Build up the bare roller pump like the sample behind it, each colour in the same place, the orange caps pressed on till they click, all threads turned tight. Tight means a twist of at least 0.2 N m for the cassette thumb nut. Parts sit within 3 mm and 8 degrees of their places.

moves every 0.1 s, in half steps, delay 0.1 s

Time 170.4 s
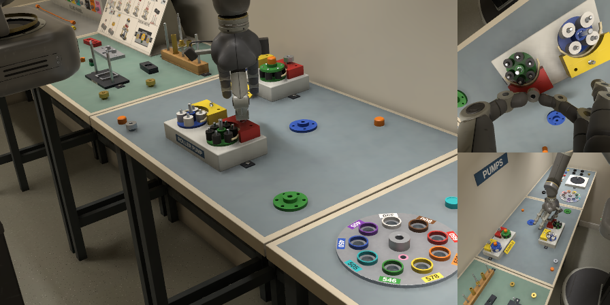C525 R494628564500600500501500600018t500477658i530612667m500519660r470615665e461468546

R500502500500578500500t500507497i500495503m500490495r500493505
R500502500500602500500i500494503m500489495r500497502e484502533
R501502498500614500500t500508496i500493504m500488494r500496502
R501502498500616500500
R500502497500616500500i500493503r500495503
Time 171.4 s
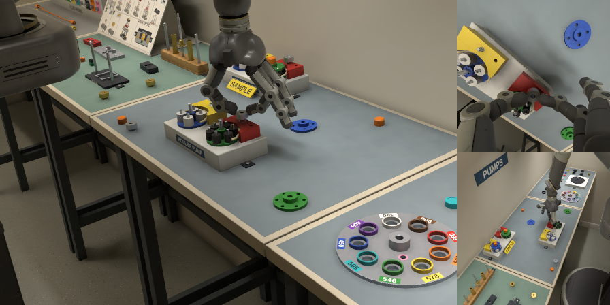C525 R494628564500600500591500460018t500477658i530596675m500519660r470600674e451470564

R498502499500614500500r500495502
R498502499499616502500
R498502499497616500500
R498502499498614499500
R498502499498614499500
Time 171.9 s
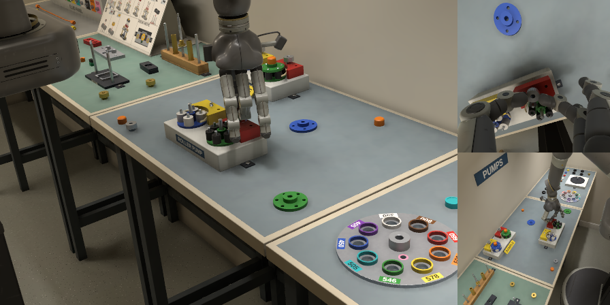C525 R494628564500600500505500400018t500477658i530595676m500518660r470595676e444475578

R498502499500614500500
R500502500500614500500
R500502500499612502500
R500502500499600502500
R500502500498586499500
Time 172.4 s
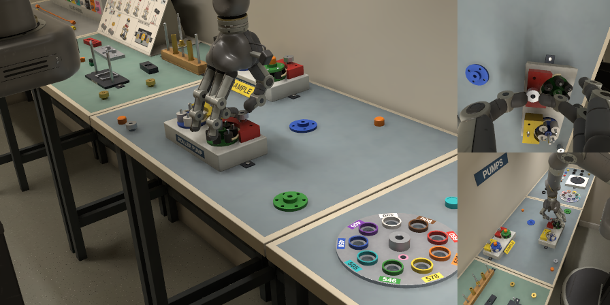C525 R494628564499600500414500449018t500477658i530595676m500519660r470595676e436484590

R500502500498560499500t500504498m500494497
R500502497500526500500t500500501m500499500
Rt500498500m500501500
Rt500497500m500503500
Rt500496500m500504500
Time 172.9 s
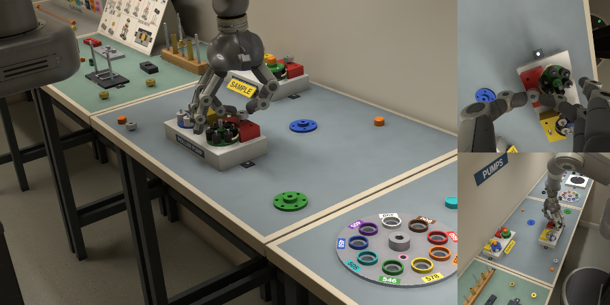C525 R494628564500600500401500483019t500476658i530595676m500519660r470595676e432488595

Ri500502499m500504500r500502499
Rt500499500i500515492r500515492
Ri500517491r500517491
R500500500500482500500i500517490r500516490
R500500500500452500500i500515489r500515489
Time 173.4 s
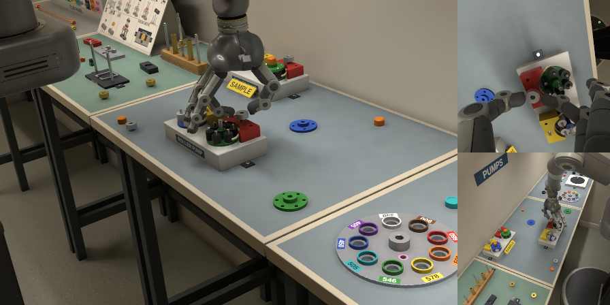C525 R493628564500600500402500481026t500474658i530608669m500523660r470609669e432489595

R501500498500424500500i500513490r500513490
R501498498500404500500i500510492r500509494
R501500498500394500500r500505496
R500500500500388500500r500502498
R503500500500386500500i500501499
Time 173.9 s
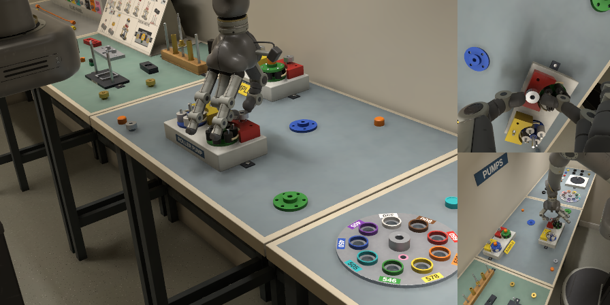C525 R494629563500600500448500414026t500474658i530624658m500523660r470623658e438481587

R503498500500386500500
R500498500500386500500
R500500500502386501500r500501500
R500500500502386501500
R503500500500386500500
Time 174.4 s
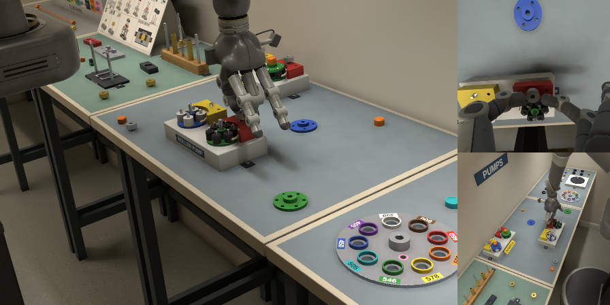C525 R494629564500600500554500416026t500474658i530624657m500523660r470625656e446473574

R502500501500386500500
R500498503500386500500
R500500500500386500500
R500500500500388500500
R499500502500388503500
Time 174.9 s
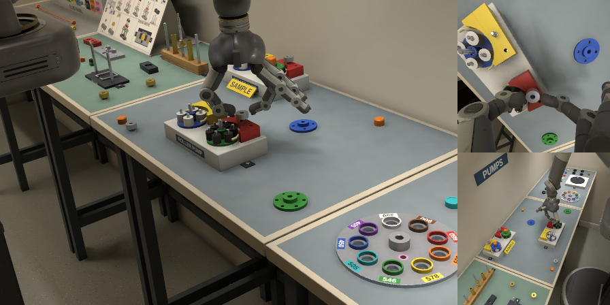C525 R494629564500600500599500511026t500474658i530624657m500523660r470625657e453469561

R499500502500386503500
R500500500500386500500
R498502499501386498500
R500500500502394501500t500501500m500499500
R500498500500412500500t500503499i500498502m500496499r500498502
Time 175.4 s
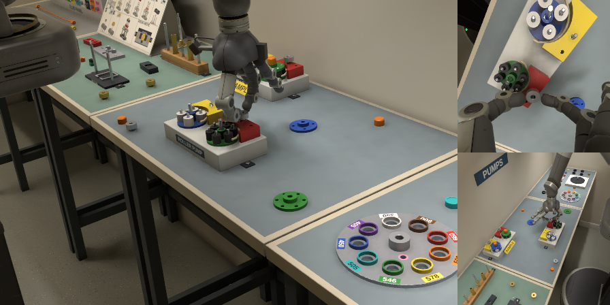C525 R494629564500600500526500596026t500474658i530624657m500523660r470625657e460468548

R500500500500438500500t500505500i500501500m500495500r500499500
R497500500500472500500t500505500
Rm500496501r500501499
Rt500499500m500499500
Rt500501498i500499501m500495497r500502498
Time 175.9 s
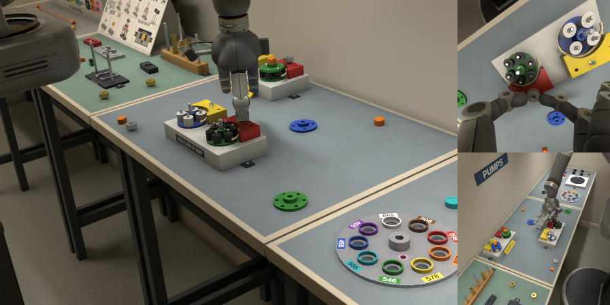C525 R494628564500600500498500600018t500478658i530624658m500519660r470621661e461468546

R500502500500500500500i500497502r500499501
Rt500503499i500496503m500495498r500498502
Rt500503499i500497503r500499501
Ri500494505r500499501
Ri500494505r500498501
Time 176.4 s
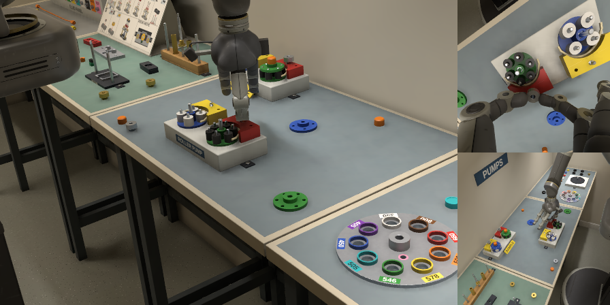C525 R494628564500600500498500600018t500477658i530620661m500519659r470619662e461468546

Ri500497502
R500500500500514500500
R500500500500544500500i500500499r500496503
R501502498500574500500i500497502r500495504e489502527
R501502498500598500500
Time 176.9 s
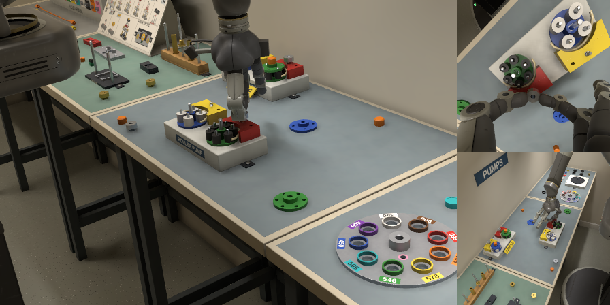C525 R494628564500600500521500598018t500477658i530614665m500518660r470616664e460468547

R501502498500610500500
R501502498500614500500
R501502498500616500500
R501502498500614500500
R500502497500614500500
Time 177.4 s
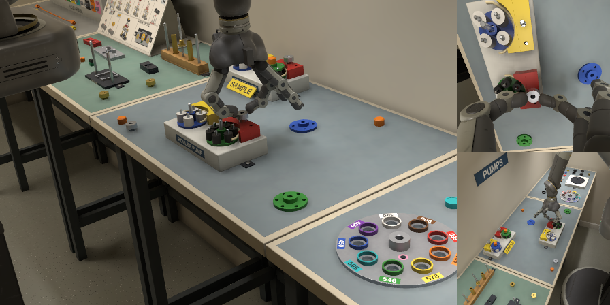C525 R494628564500600500596500529018t500477658i530612667m500518660r470612667e456469557

R500502497500616500500
R500502497500614500500e472514554
R500502497497614500500
R498502499497614500500
R498502499500614500500
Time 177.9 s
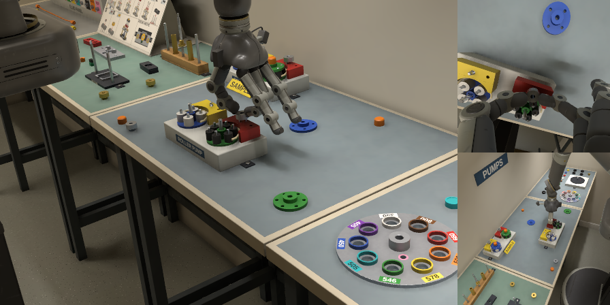C525 R494628564500600500568500427018t500477658i530612667m500518659r470612667e449472570

R498502499500614500500
R498502499498614499500
R500502500498614499500
R500502500500614500500
R500502500499614502500
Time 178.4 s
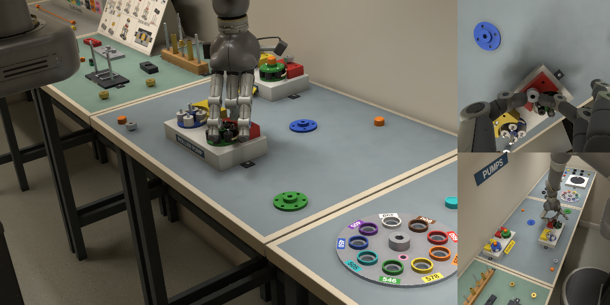C525 R494628564500600501455500411018t500477658i530612667m500518660r470612667e439480586

R500502500499612502500
R500502500498602499500t500505498i500498501m500494498r500499501
R500502500500588500500i500496502m500493497r500498501
R500502500500566500500t500503499i500498501m500496498
R500502500500532500500t500501500i500502499m500499500r500500499
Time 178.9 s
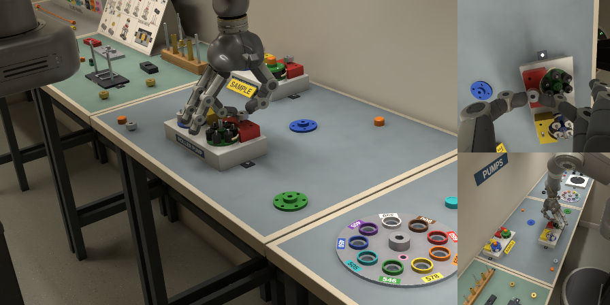C525 R494628564500600500403500474017t500477658i530609669m500518660r470611668e433488594

R501502498500508500500t500498500m500501500r500502499
Rt500497500m500503500
Rt500496500m500504500
hold
Rt500499500i500502498m500503500r500502498
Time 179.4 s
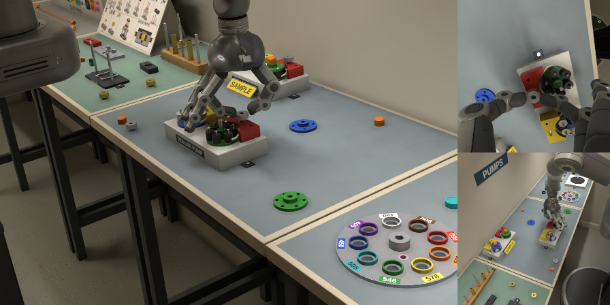C525 R494629564500600500401500483023t500475658i530612667m500521660r470612667e432489596

Ri500507495r500507495
R498500499500488500500i500510493r500509492
R498500499500458500500i500509493r500509493
R500500500500430500500i500506495r500506495
R501500498500408500500r500504497
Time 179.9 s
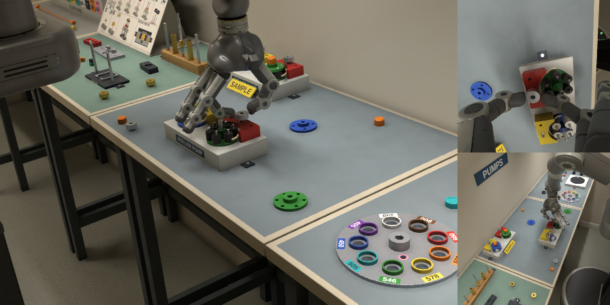C525 R493629564500600500408500462026t500474658i530621660m500523660r470622659e433488594

R501500498500394500500i500502498r500501499
R501500498500388500500m500500501
R501500498500386500500i500501499r500501499
R501500498500386500500r500502498
R503498500500386500500
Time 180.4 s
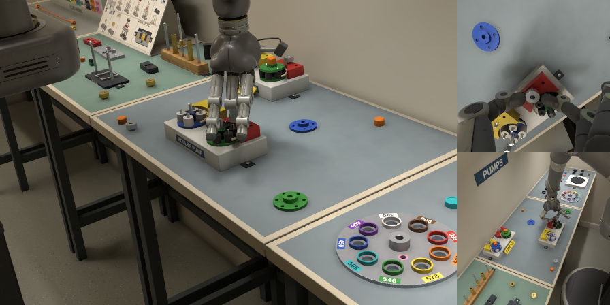C525 R494629563500600500486500401026t500474658i530624657m500524660r470623659e441479584

R502498501502386501500
R502500501502386501500r500503497
R500500500500386500500
R500500500500386500500
R502500501500386500500
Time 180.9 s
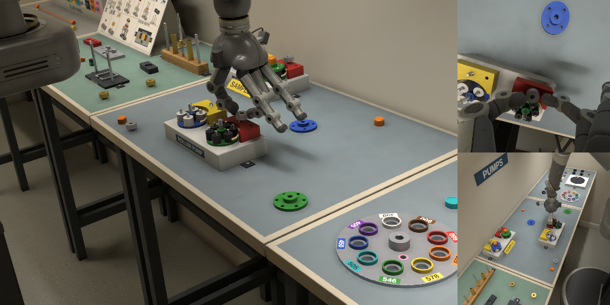C525 R494629564500600500582500443026t500474658i530625657m500524660r470622659e449472570

R502500501500386500500
R499498502502386501500
R499498502502386501500
R500500500500388500500
R500500500500388500500
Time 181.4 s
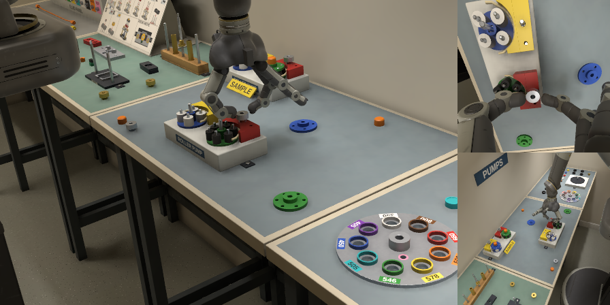C525 R494628564500600500588500548026t500474658i530625657m500524660r470622659e456469557

R498504499500386500500
R500502500500392500500t500501500r500502498
R497500500500408500500t500502499i500498501m500496498
R499498502500430500500t500505500i500499500m500495500
R500498500500464500500i500501500m500495500r500503497
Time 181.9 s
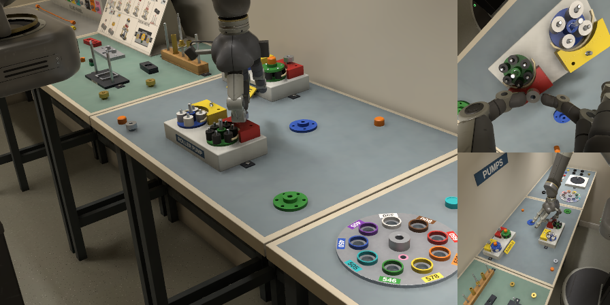C525 R494629564500600500508500600023t500475658i530623658m500522660r470621660e460468548

Rm500496500
Rt500499500m500499500
R500502500t500502498i500497503m500495497r500502498
Ri500494505r500499500
Ri500493506m500495498r500499501
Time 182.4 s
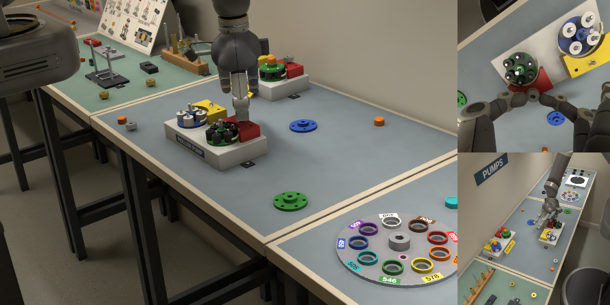C525 R494629564500600500498500600019t500477658i530624658m500519660r470620661e461468547

Rt500503499i500492506
Ri500493505r500501499
Ri500495504
hold
R500502500500508500500i500499501r500498501
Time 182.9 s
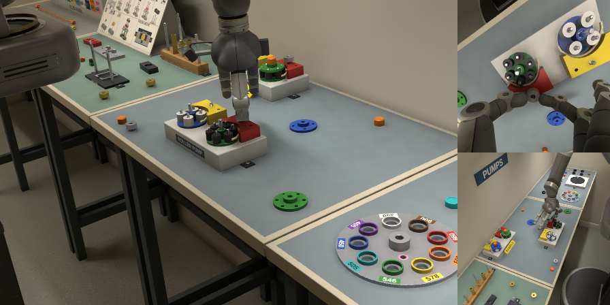C525 R494629564500600500499500600018t500477658i530614666m500519660r470618663e461468547

R500502500500538500500i500501499
R501502498500568500500r500498501
R501502498500594500500i500502498
R501502498500610500500i500502499e484504539
R501502498500616500500r500501500
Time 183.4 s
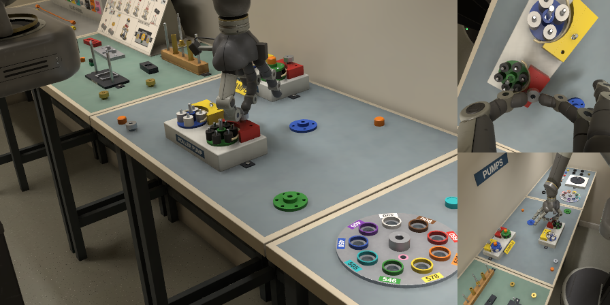C525 R494629564500600500554500584018t500477658i530615665m500519660r470615664e459468550

R501502498500616500500
R501502498500616500500
R501502498500616500500i500501499r500501499
R501502498500616500500
R500502500498616499500t500504498i500500499m500494498
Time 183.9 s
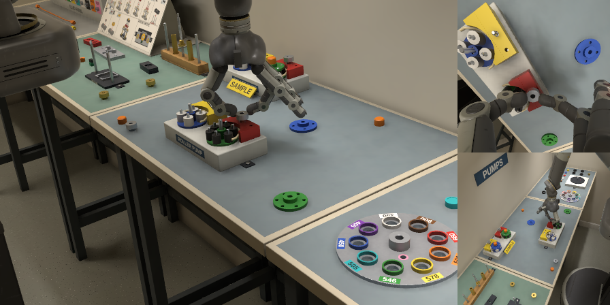C525 R494629564499600500599501490018t500477658i530616664m500518659r470617664e454469561

R500502500498616499500t500505498i500498501m500493498r500498501e471518556
R500502500498616499500t500506497i500496503m500493497r500496503
R500502500500616500500i500496503m500491497r500495503
R500502500500614500500
R500502500498614499500t500508497i500497502m500490496r500496502
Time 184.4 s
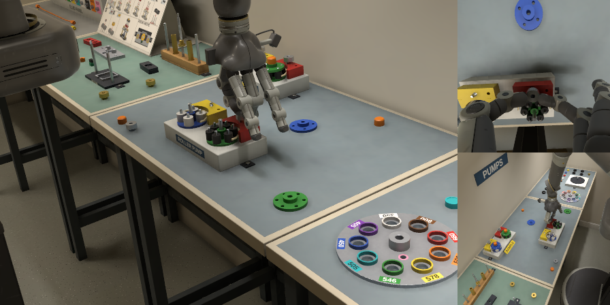C525 R494629563500600501535501406018t500477658i530613666m500518660r470613666e447474574

R500504500498616499500
R500504500500616500500t500509496i500497502m500488495r500497502
R500504500499614502500
R500504500499612502500t500510495i500496502m500487494r500497502
R500504500498608499500i500497502m500486493r500497502
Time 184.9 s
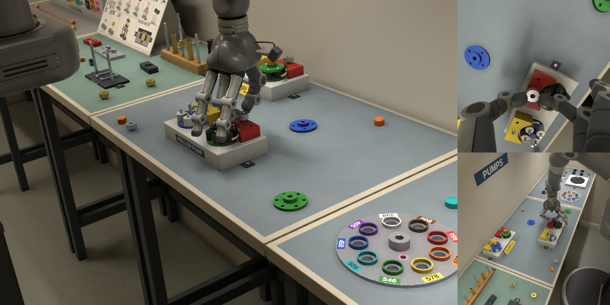C525 R493629564500600500433500426018t500477658i530610668m500518660r470609668e438482588

R501504498498594499500t500510494i500497502m500485492r500497502
R501504498500574500500t500508496m500489495
R501504498500540500500t500502499i500500499m500497499r500501500
Rt500499500i500501499m500501500r500502499
Rt500497500i500502499m500502500
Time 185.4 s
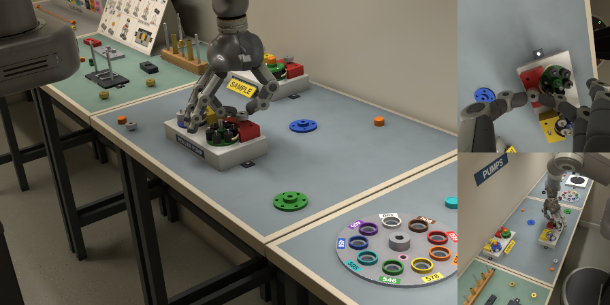C525 R493629564500600500402500482018t500477658i530606670m500518660r470607670e432489596

Rt500496500m500504500
Rt500496500
R500500500t500498500
Ri500506496m500502500r500507495
R500500500500494500500t500501500i500511492r500512492
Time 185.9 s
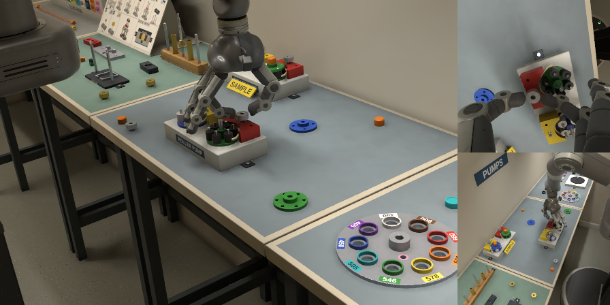C525 R494629564500600500402500482026t500473658i530608669m500522660r470608669e432489596

R500500500500466500500i500513491r500513491
R501500498500436500500i500510492r500509493
R500500497500410500500i500506495r500505496
R501500498500396500500i500503497
R502502497500390500500i500502498m500501501r500503497
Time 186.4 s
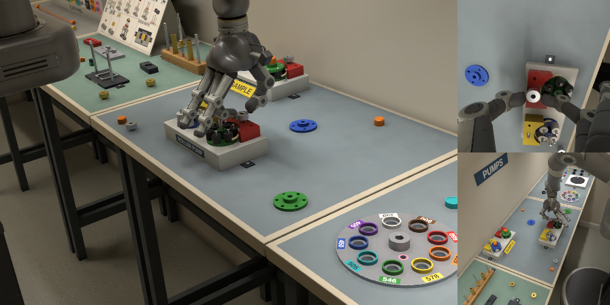C525 R494629564500600500426500433025t500474658i530623659m500523659r470622659e435485591

R502500497500390500500
R500498500502388501500i500501499
R500498500502386501500
R503500500500386500500
R503500500500386500500
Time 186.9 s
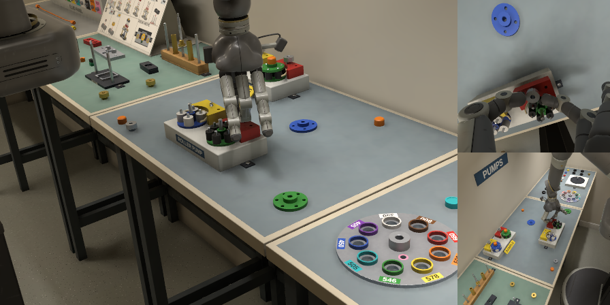C525 R494629563500600500524500403026t500474658i530624657m500524660r470625657e444476579

R502500501500384500500
R502500501502386501500
R500500500502386501500
R502498501500386500500
R499500502500386500500e519492464
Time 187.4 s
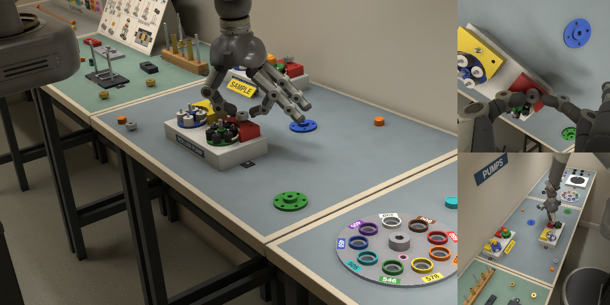C525 R495629564500600500598500479026t500474658i530624657m500524660r470625657e452471565

R499500502502386501500
R500500500502386501500
R500500500500386500500
R498504496500386500500
R498502499502388501500t500503500m500496500
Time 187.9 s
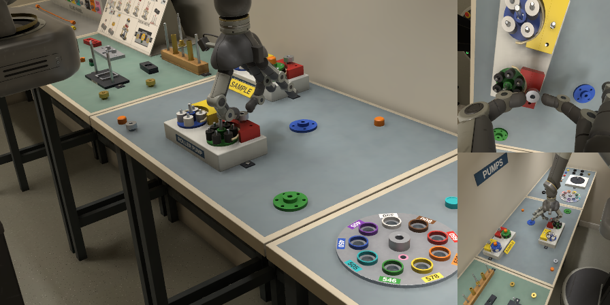C525 R494629564500600500562501579026t500475658i530624657m500524660r470625657e457469555

R500498500500402500500t500503499i500499501m500495498r500499501
R500498500501422498500t500502500i500501500m500498500r500501500
R499500502500454500500t500504500m500495500
Rt500499501
R500500500500500500500t500498500m500499500
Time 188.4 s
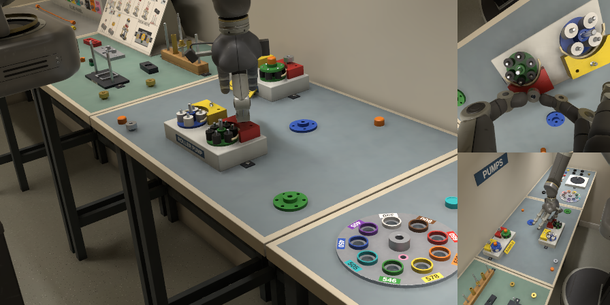C525 R494629564500600500495500600019t500477658i530625656m500520660r470625657e461468547

Rt500502498i500497502m500496497r500499501
Ri500496504r500498502
Rt500504499i500494505m500495498r500497503
Ri500495504
Rr500497502
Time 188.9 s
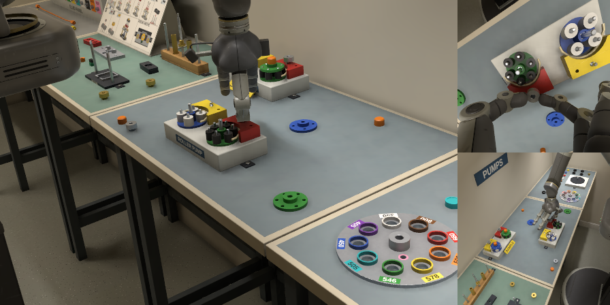C525 R494629564500600500496500600018t500477657i530620661m500519659r470622659e461468547

R500502500500504500500i500497502
R500502500500528500500r500498501
R500502500500560500500r500497503
R500502500500588500500
R501502498500606500500e484504536
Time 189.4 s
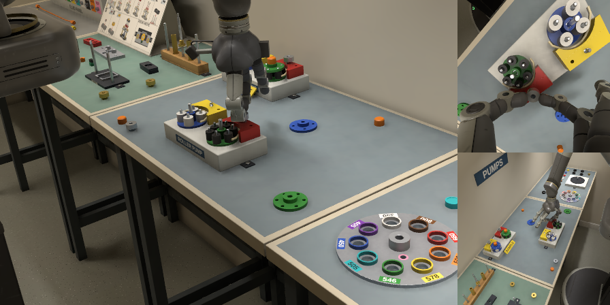C525 R494629564500600500527500596018t500477658i530616663m500519660r470619662e460468549

R501502498500616500500r500501499
R501502498500618500500
R501502498500616500500
R499504502500616500500
R499504502498616499500t500504498i500498501m500495498
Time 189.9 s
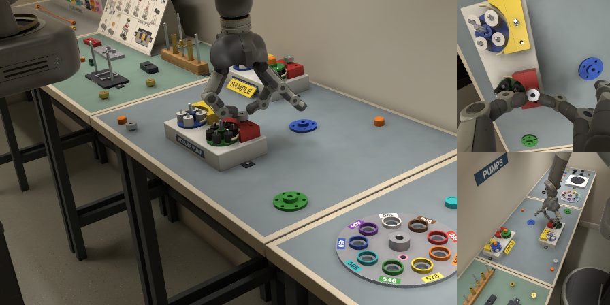C525 R494629563499600500598501521017t500477658i530616663m500518659r470616664e455469558

R500504503498616499500
R500504503500618500500t500505497i500497502m500493497r500502498e473516553
R502504501500618500500
R502504501498616499500t500506497i500497502m500492497r500501499
R502502501498616499500
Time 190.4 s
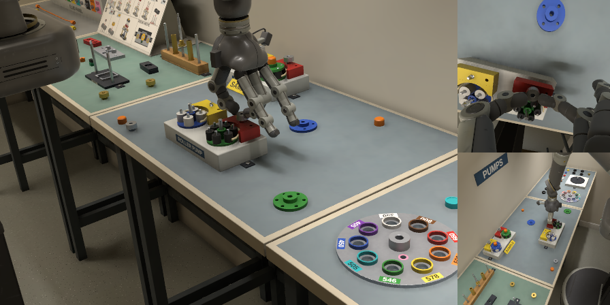C525 R494629563499600501562501421017t500477658i530613665m500518659r470614666e449473571

R503502502498616499500t500508497i500497503m500491496
R504504501498614499500t500508496i500497502m500490495r500502498
R504504501500602500500t500509496i500497503m500489495
R503502500500582500500
R503502500498548499500t500510495i500497502m500487494r500503497
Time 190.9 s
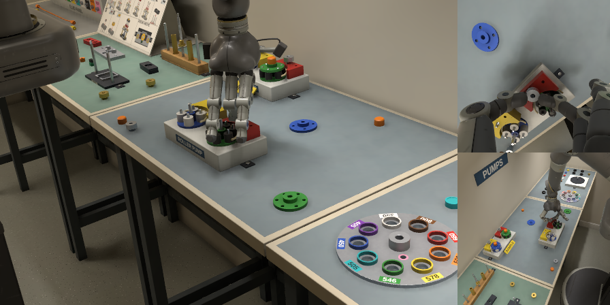C525 R493629564500600501466500406018t500477658i530610668m500518659r470611668e441479584

R504502498498518499500i500498501m500486494r500504497
hold
Rt500511494i500498501m500484492r500504497
Rt500510495m500487494r500503498
Rt500504498i500499500m500495498r500501500
Rt500499500i500501499m500501500r500499500
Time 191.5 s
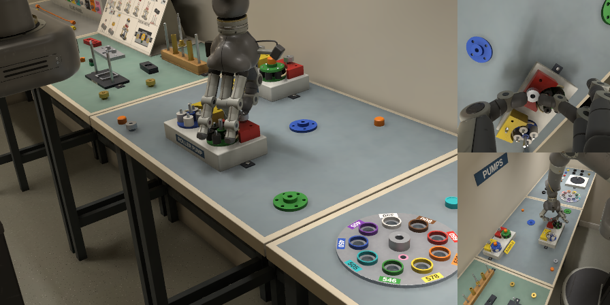C525 R494629564500600500453500412018t500477658i530606671m500518660r470610669e439481587

Rt500498500i500502499m500502500r500499501
Rt500496500m500504500
R500502500t500496500
Ri500502499m500503500r500502499
Rt500499500i500509494m500502500r500508494
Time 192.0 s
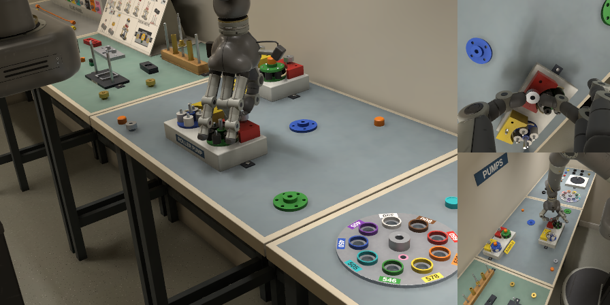C525 R494629563500600500453500412024t500474658i530608670m500521660r470610669e439481587

Rt500501500i500512491r500509493
Ri500512491r500506495
Ri500509493r500505496
Rr500505496
Ri500502498
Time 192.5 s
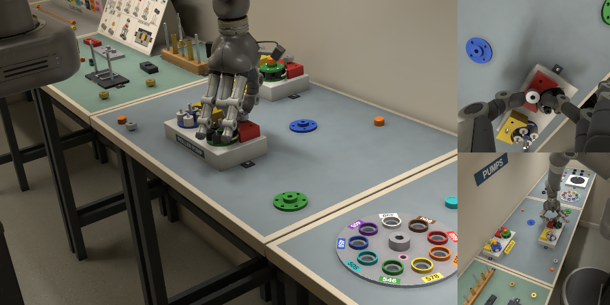C525 R494629563500600500453500412026t500474658i530622659m500523660r470615665e439481587

Rt500499500i500501499m500502500r500505496
R500488500r500505495
R496476502500494500500i500503497
R481472511500474500500r500504496
R465472521500452500500r500503497
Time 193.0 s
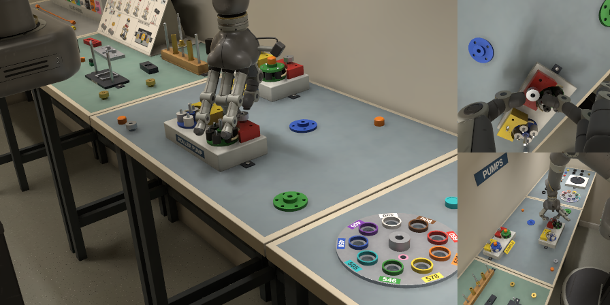C525 R494627564500600500454500411028t500473658i530622659m500525660r470621661e437479586

R449482531500426500500r500503497
R435494540499406502500
R429500543499398502500r500503497
R428500545502396501500r500503497
R428498545502394501500r500506494
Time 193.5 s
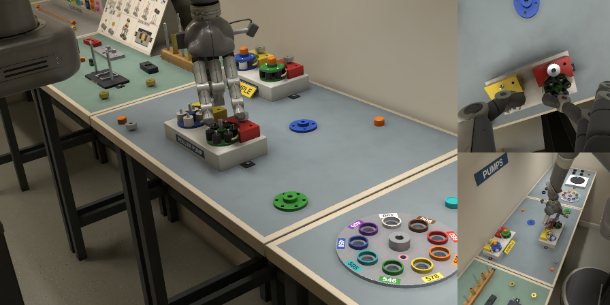C525 R479623573500600500526500403028t500473658i530622659m500525660r470618662e430468579

R427498544500394500500
R425500545500394500500
R427500547500396503500
R427500544500396503500
R427500544500396500500
